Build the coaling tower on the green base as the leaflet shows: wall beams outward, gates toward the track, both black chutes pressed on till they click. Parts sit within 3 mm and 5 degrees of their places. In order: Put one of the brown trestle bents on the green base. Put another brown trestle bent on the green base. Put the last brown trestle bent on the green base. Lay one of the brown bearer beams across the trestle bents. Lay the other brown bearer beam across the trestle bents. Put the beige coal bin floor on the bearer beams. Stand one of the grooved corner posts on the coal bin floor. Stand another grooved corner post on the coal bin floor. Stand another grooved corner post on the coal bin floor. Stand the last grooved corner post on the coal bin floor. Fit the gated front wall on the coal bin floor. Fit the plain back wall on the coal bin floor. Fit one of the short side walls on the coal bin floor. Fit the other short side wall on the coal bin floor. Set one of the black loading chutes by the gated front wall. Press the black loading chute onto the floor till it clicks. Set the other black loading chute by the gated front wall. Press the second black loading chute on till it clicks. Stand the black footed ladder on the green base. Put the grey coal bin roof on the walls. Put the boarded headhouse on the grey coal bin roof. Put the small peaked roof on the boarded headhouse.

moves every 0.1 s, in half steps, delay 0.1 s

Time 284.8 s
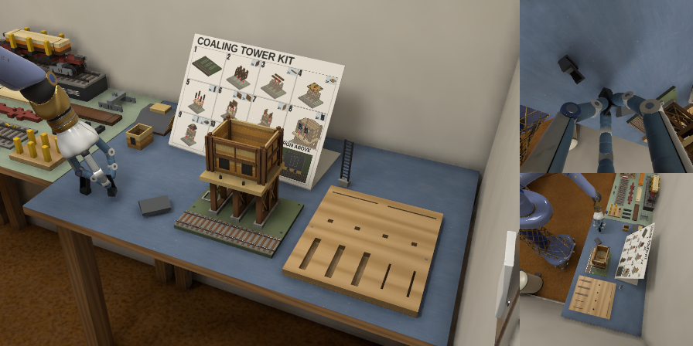C534 R421671497541591498591459497013t500494645i516508646m483509646e371564438

R546452471498476505500
R565438464498466505500
R579430457498458505500
R590428453497450506500
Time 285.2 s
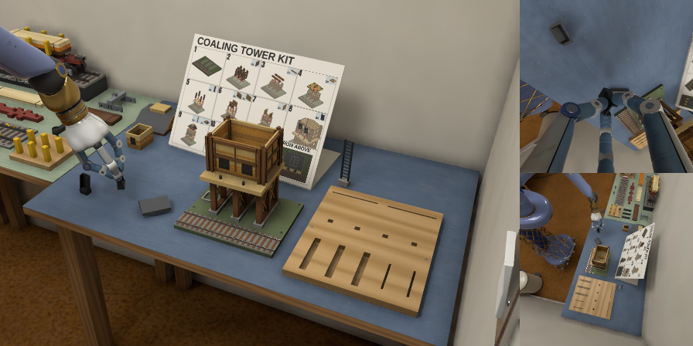C534 R430662491538592505592462513013t500494645i516508646m483509646e378550433

R599432453498446505500
R604438453500446504500
R608446452501444502500i489496495m512496495
R614454454503442501500
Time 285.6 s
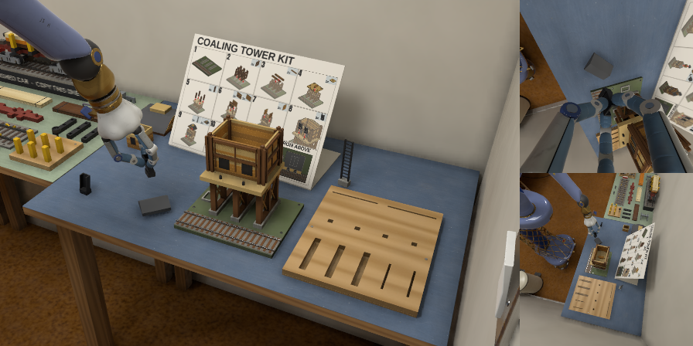C534 R451647481530594517581465548013t500494645i516508646m483508646e399533419

R614468459505442497500
R609478463507444496500
R590490473505456497500
R569500480505468497500
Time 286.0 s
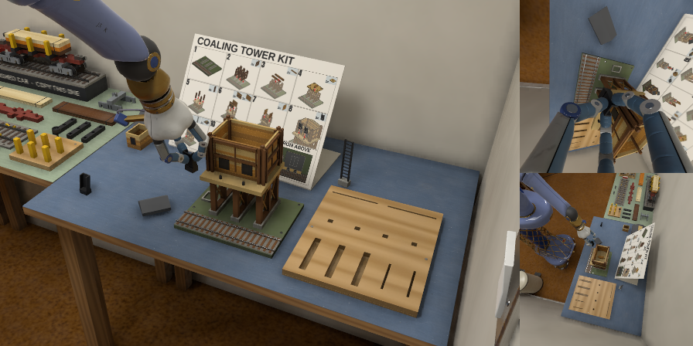C534 R475639472521593531552462576013t500494645i516508646m483509646e425530400

R542504489505478497500
R522504495504488498500
R508504498
hold
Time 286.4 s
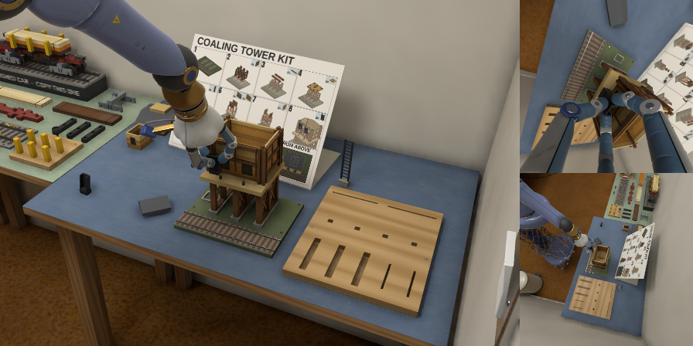C534 R485640469517591537537459583013t500494645i516508646m483509646e436533392

hold
R500500500
hold
hold
Rt500504498i488496495
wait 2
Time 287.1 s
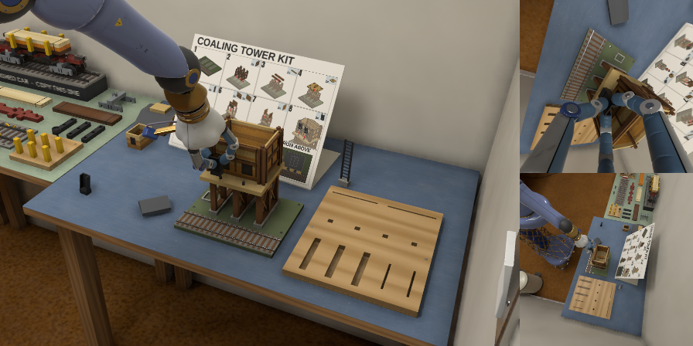C534 R485640468517591537537459583013t500494645i516508646m483509646e436534392

R501500502
R503502505
R502506508
R502506508
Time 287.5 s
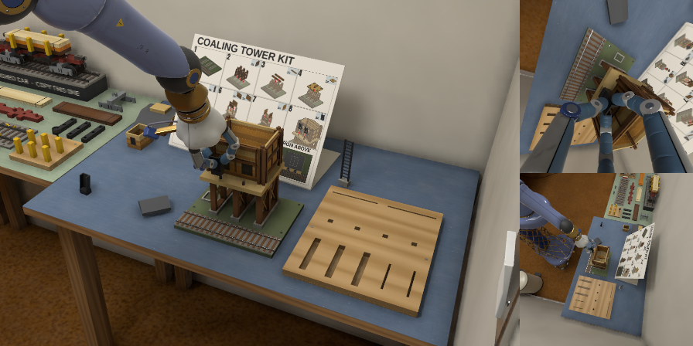C534 R486640469517591537537459583013t500494645i516509646m483509646e436534393

R504506507
R504506507
R504506507
R503506505
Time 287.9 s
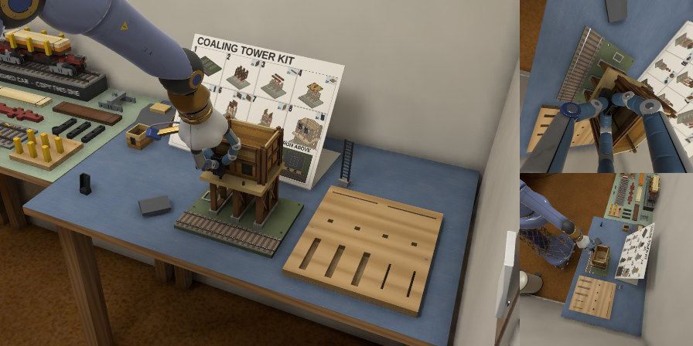C534 R486642471516591537537459583013t500494645i516509646m483509646e437536394

R501506502
R500506500
R500506500
R500508500
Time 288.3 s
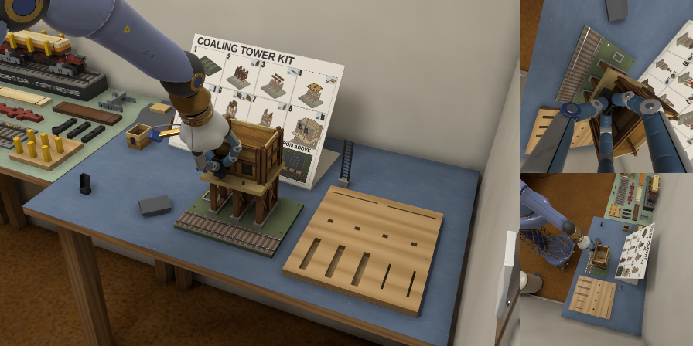C534 R487643472517591537537459583013t500494645i516509646m483509646e438537395

R500508500
R500508500
R500506500
hold
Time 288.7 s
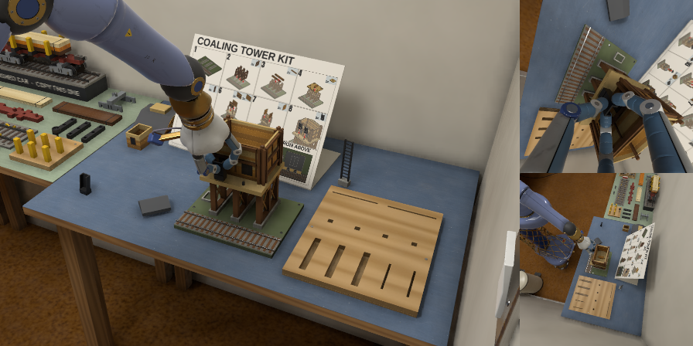C534 R487645472517591537537459583013t500494645i516509646m483509646e438538396

hold
Rt500502499i493498497m506498497
Rt500499500i500499500m501500500
Ri501500500m499500500
Rt500498500i501501500m499501500
Rt500498500i502501500m498501500
Rt500497500i502502500m498502500
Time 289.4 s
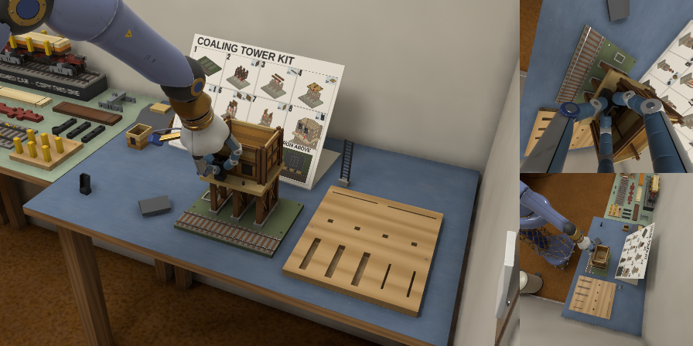C534 R487645472517591537537459583016t500493645i518509647m481509646e438538396

Rt500487501i507505500m493505500
Rt500485501i506504500m494504500
Ri503502500m497503500
Ri499500500m501500500
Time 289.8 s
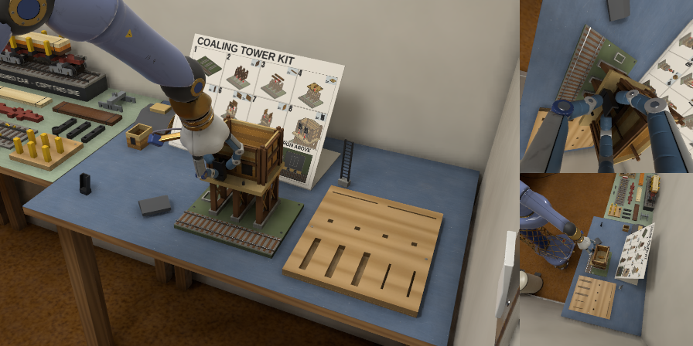C534 R487645472517591537537459583031t500482646i523513646m476513646e438538396

R498492496i497499500m503499500
R495478491t500499500m503498500
R490456485t500492500i505503500m496502500
R485432481502504499500t500487500i510506500m490506500
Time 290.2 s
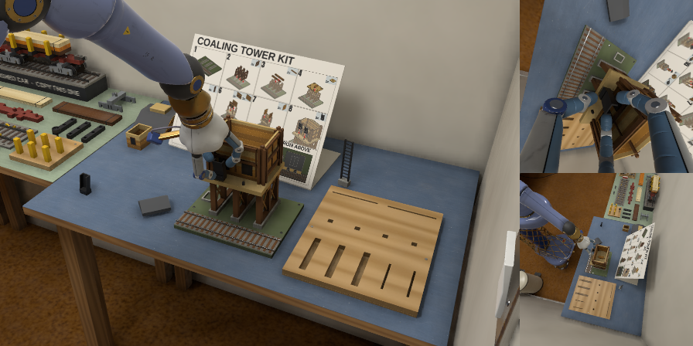C534 R486643471517591537537459583033t500477646i521512646m478513646e438537394

R489414497502510499500t500482500i515508500m486508500
R497400529502518499500t500482500i516509500m484509500
R509396547504522498500t500483500i515509500m485509500
R518396547504520498500
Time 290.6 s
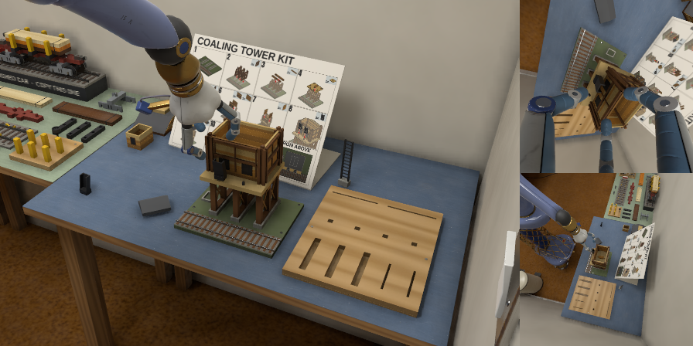C534 R484625471521590537543457579065t500459646i534520647m465520646e429527392

R528420537504514498500
R534468527501508497500
R530524518501504497500
R519572510502502499500i501500500
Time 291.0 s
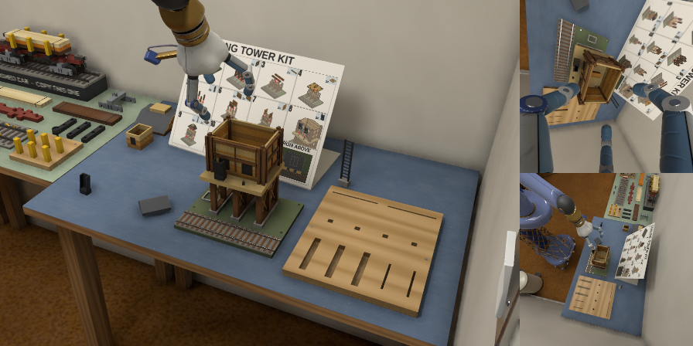C534 R490609479526590536551455573087t500448646i544526647m455526646e426527396

R510586502
R504572500
R500548500
R499528498
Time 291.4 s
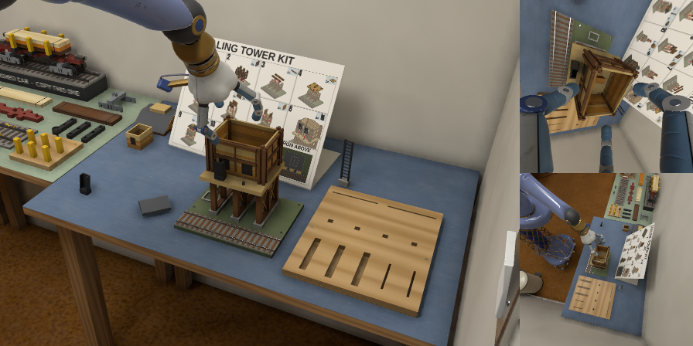C534 R493625481526589537552455573088t500448646i545526647m455526646e430534400

R499514498
hold
R500500500
hold
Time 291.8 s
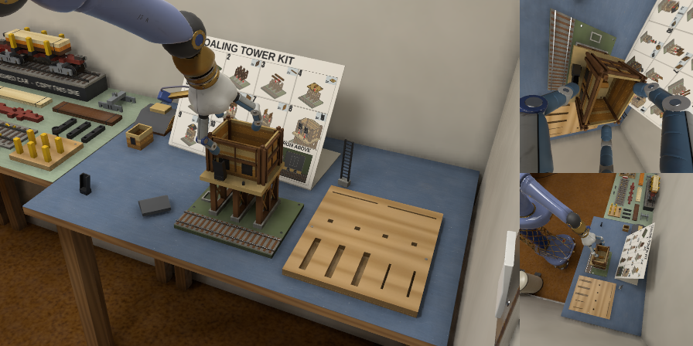C534 R493629481527589537551455573088t500448646i545526647m455526646e431535401

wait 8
R502512499
R502522499
R503522501
R500516500
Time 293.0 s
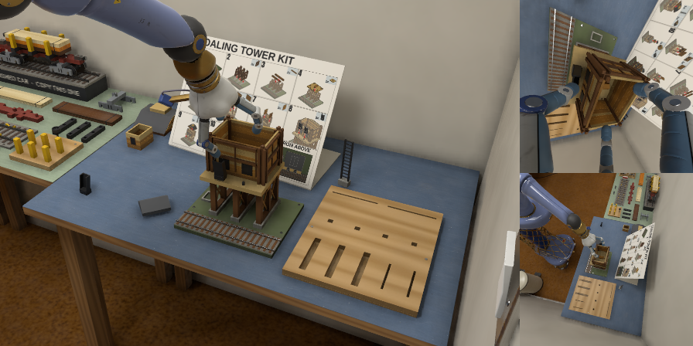C534 R493631481527589537552455573088t500448646i545526647m455526646e432536401

R500512500
R500510500
R500508500499500498500
R501512502
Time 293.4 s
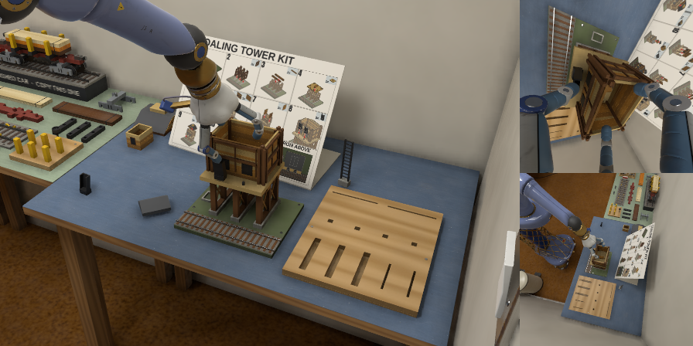C534 R494634481527589537551454573088t500448646i545526646m455526646e433537402

R501516502
R501518502499500498500
hold
Rt500498501i499496501
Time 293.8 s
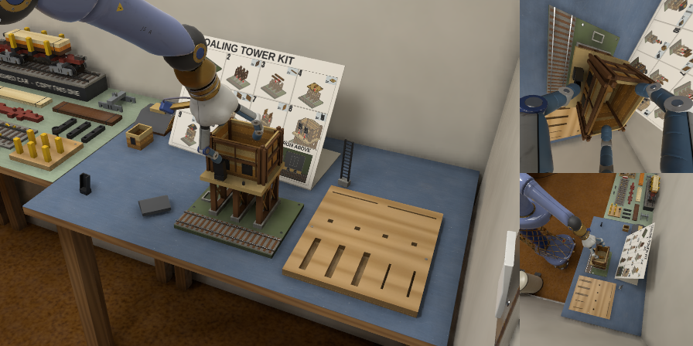C534 R493634480527589537551454573088t500450646i546528646m455526646e433538402

hold
Rt500497501i498495501
hold
Rt500496501i498494501
hold
Rt500496501i498494501
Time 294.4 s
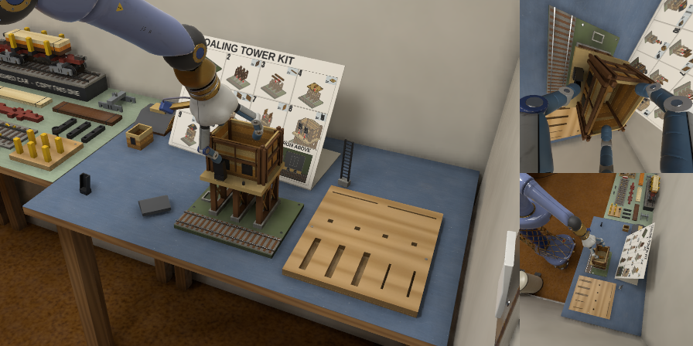C534 R493634480527589537551454573088t500449646i546528646m455526646e433538402

Ri498494501
Rt500496501i497493500
hold
R502522504
R502526504498502496500i498493500
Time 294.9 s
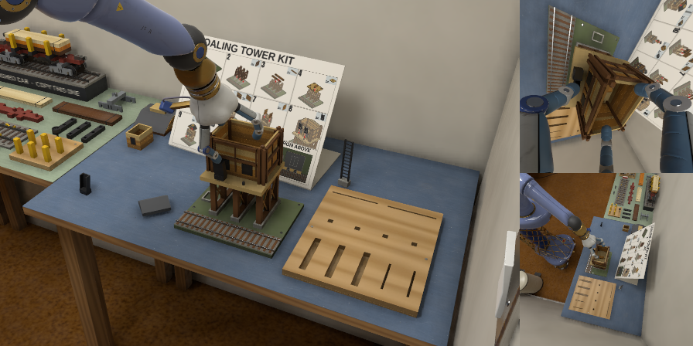C534 R493634481527589537551454573088t500448647i545527646m455526646e433538402

R504530503
R504532503
R504532503t500495500i497491501
hold
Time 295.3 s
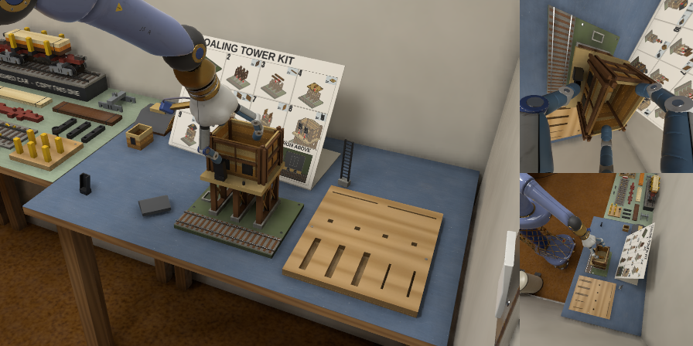C534 R494634480527589537552454572088t500449647i546529646m455526646e433538403

Ri497490501
Ri496489501
Rt500494501
Ri496488501
hold
Rt500494501i496487501
Ri495487501
Rt500494501i495487501
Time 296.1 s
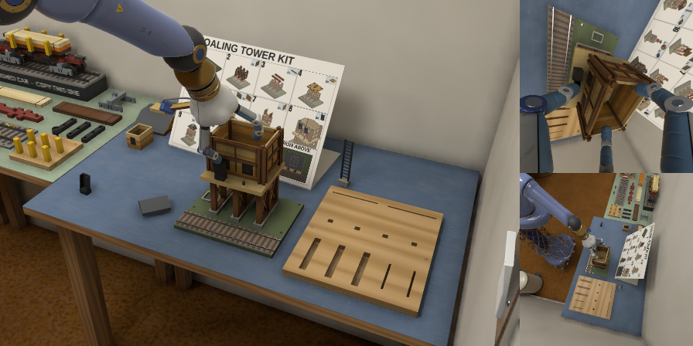C534 R494634480527589537552454572089t500449646i546528646m455526646e433538403

Rt500494501i495486501
R502524504
R501516502496500497500t500494501i495486501
R498508501497500499500t500494501i495486501
R497500499e503498496
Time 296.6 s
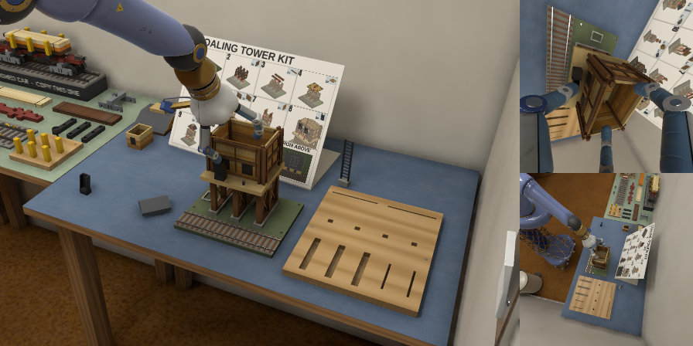C534 R494634481527589537552454572089t500447647i546526647m455526646e433538402

R499486498496500500500t500497500e499494494
R501474497t500502500i496492500
R498472501499498498500t500505499i499502499
R498478501i503510499
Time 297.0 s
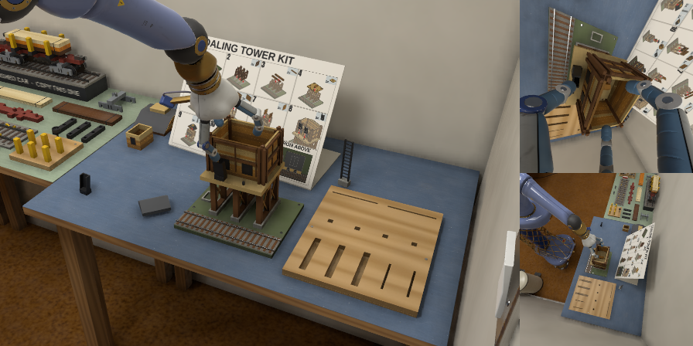C534 R494631481527589536552455572086t500443647i542514648m455526646e433536401

R500490500t500503499i504511499
hold
hold
hold
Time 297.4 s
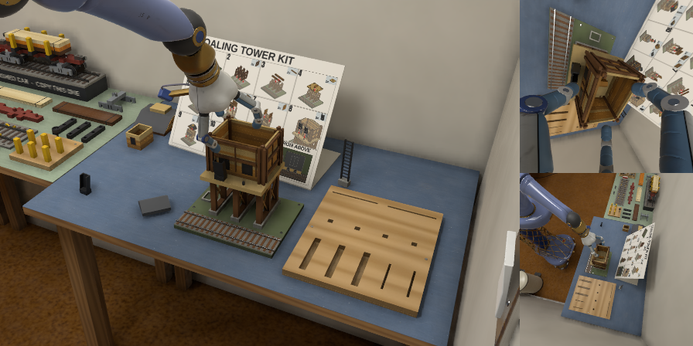C534 R493628481527589537551455573087t500448646i544525647m455526646e432535400

hold
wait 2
R485500490t500506500i495497500m505497500
R467500479498500501500t500511500i490495500m510494500
R441504465496504505500t500512500i489494500m510494500
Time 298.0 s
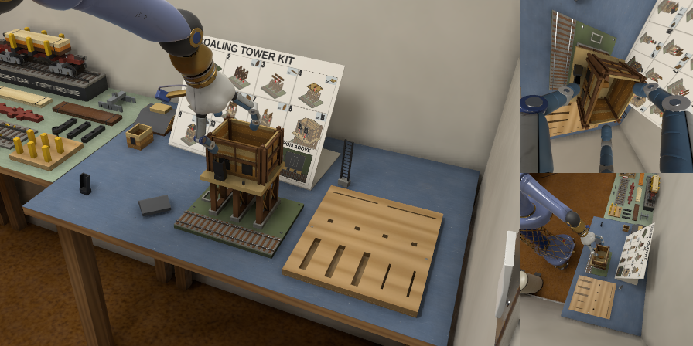C534 R491628479527589536552455573083t500451646i543525646m457525646e431534400

R421514453494510510500t500512500i490494500m510494500
R405522444489518517500t500512500i490494500m510494500
R399530440483526523500t500501500i498499500m502499500
R397538441478534527500t500504499i493496499m506496499
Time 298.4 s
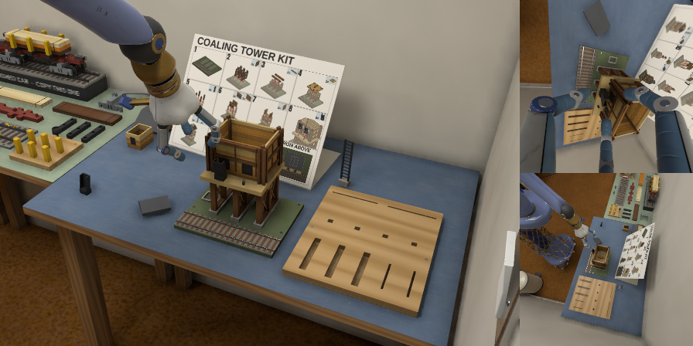C534 R473632469522593529562464569054t500466646i531518647m469518646e422526397

R398542443475538529500t500503500i497498500m503498500
R400546442471538526500i496498500m504498500
R401552444470540525500t500503501m503499501
R406558445467542524500t500502499i496498499m504498499
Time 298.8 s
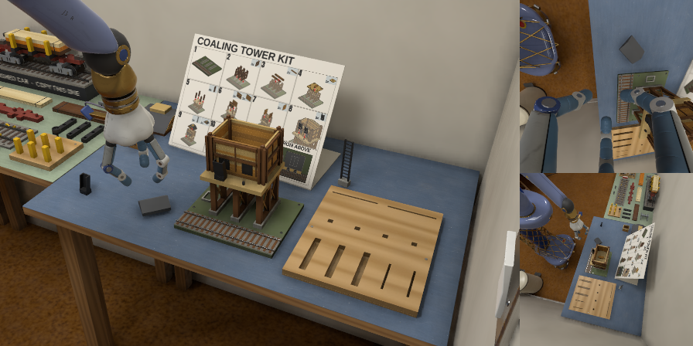C534 R450641456508599507585489552047t500469646i527516646m473516646e414523400

R415558450468540521500t500501500i499499500m501499500
R430550462474532516500
R449538472479522511500
R468526483486514507500
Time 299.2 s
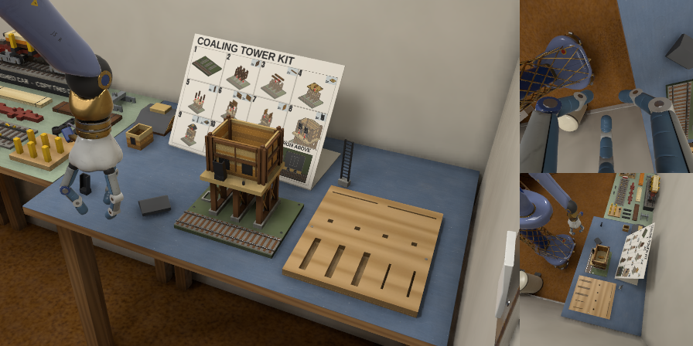C534 R432653446494599487596509528043t500470646i526515646m474515646e411527408

R485516490493508504500
R494506497
R497502499
hold
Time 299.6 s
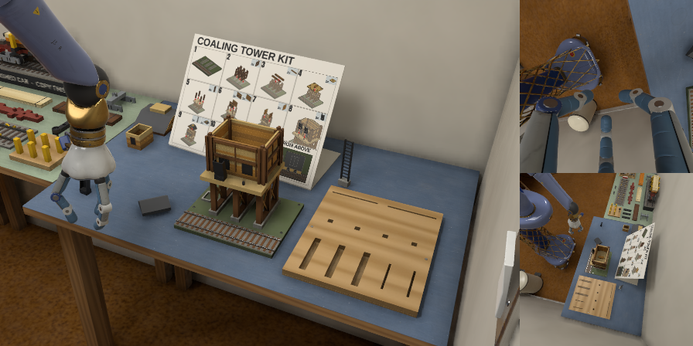C534 R429656444491598483597513522043t500470646i526515646m474515646e410530411

hold
hold
B503501500
B508504500
B513506500
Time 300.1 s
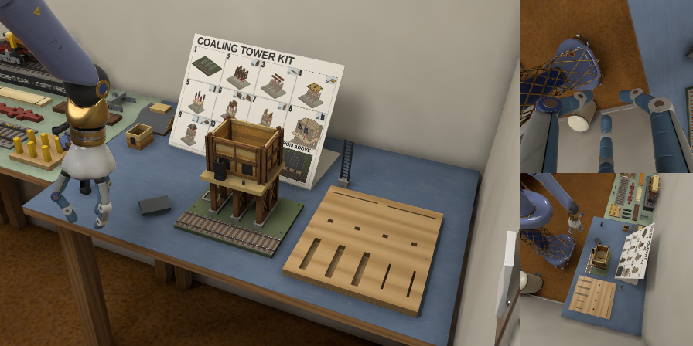C534 R429656445491598483597513522043t500470646i526515646m474515646e411530412

B519508501
B524510501
B529512500
R500500500 B533514501
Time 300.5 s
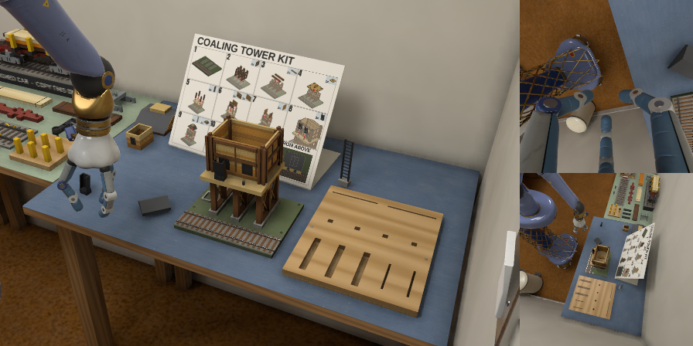C534 R429656455491598483597513523043t500470646i526515646m474515646e411530420

B536515501
B539516501
B542518501
B544518501
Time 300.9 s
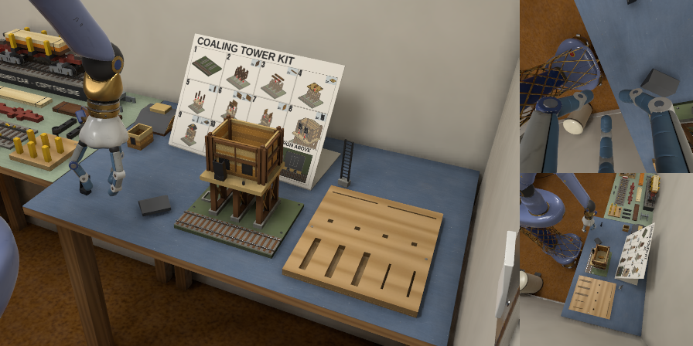C534 R430656473491598483596513523043t500470646i526515646m474515646e411530437

B544518501
B543518501
B542518501
B541517501
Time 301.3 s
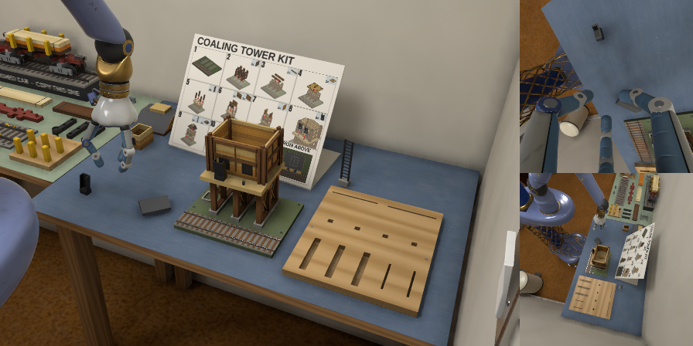C534 R430656494491598483596513523043t500470646i526515646m474515646e411530458

B539516501
B535515501
B532513501
B527511500
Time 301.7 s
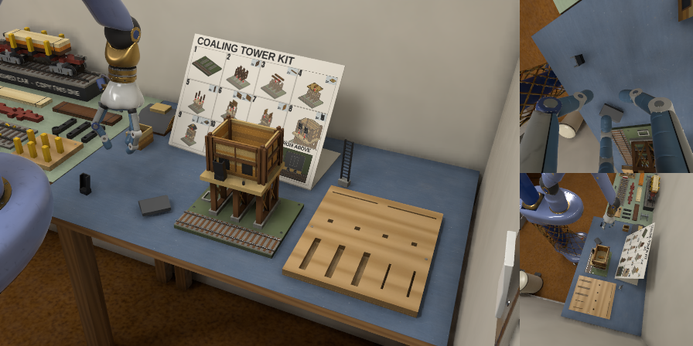C534 R430656512491598483596513524043t500470646i526515646m474515646e412530477

B522510500
B517507501
B512505501
B506503500
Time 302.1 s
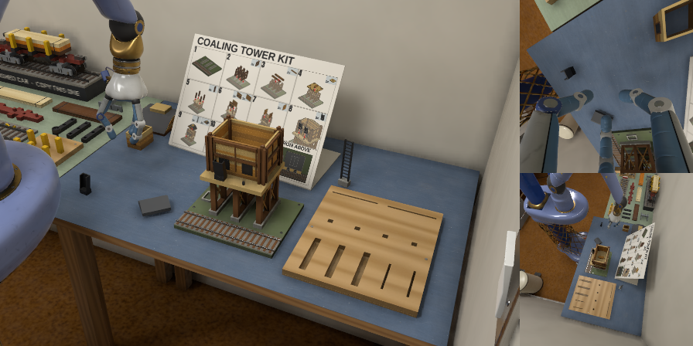C534 R430656522491598482596513524043t500470646i526515646m474515646e412530488

hold
hold
hold
hold
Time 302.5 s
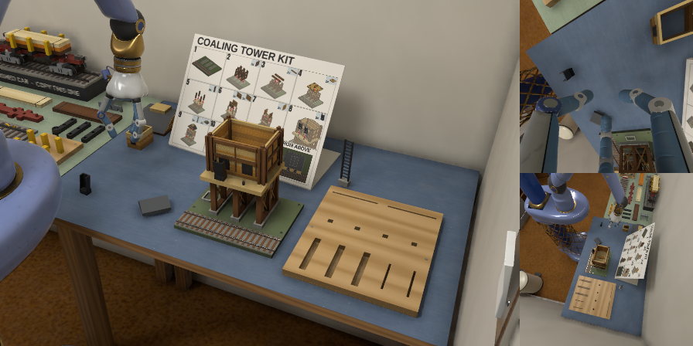C534 R430656523491598483596513524043t500470646i526515646m474515646e412530490

hold
R499500498
R486508491498502501500
R469516480494506501500
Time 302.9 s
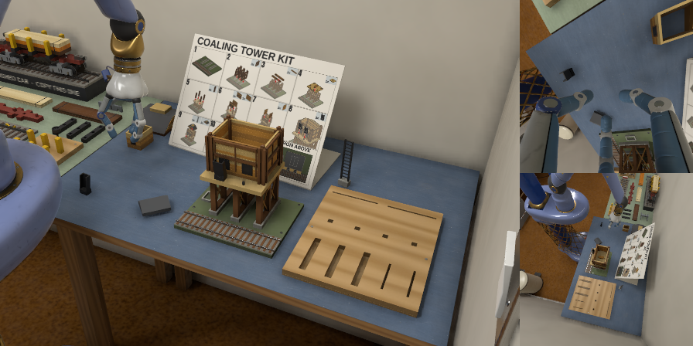C534 R430656523491598483596513523043t500470646i526515646m474515646e412530490

R447526464486516503500
R432532452478524505500
R433530454476526506500
R444524462478522505500
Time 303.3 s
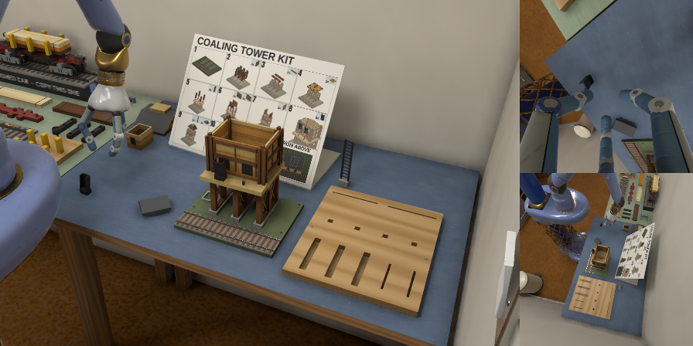C534 R417662514485595472598518508043t500470646i526515646m474515646e409531493

R463516477484514504500
R480510488492508502500
R492504493496504502500
hold
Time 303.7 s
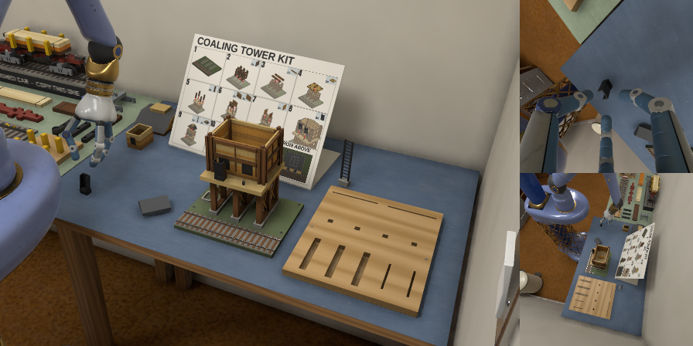C534 R410665509480591465598520497043t500470646i526515646m474515646e407535497

R500500500
hold
hold
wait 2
R498516496
